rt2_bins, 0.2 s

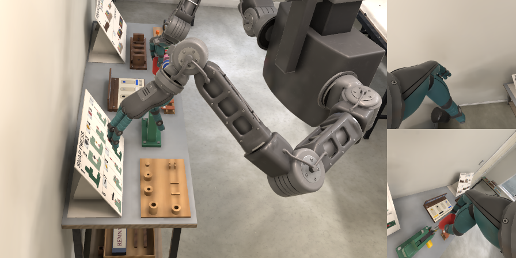R 310 -492 369, 0 0 -100, 12 -99 0, 14, tips 15 26 124, 15 67 126, 6 44 74, -10 40 66. L 633 159 642, 0 0 -100, -100 0 0, 96, tips 15 12 123, 21 -106 124, 4 -106 125, -13 -107 122. Base. Camera 911 862 1319, -39 -65 -65, -90 42 12

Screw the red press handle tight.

0 128 128 128 128 128 129 255 128 135 126 129 122 125 128 128 127 128 128 126 128 128 128 128 128 128 0 128 128 128 128 128 128 128 128 128 128 128 128 128 128 128
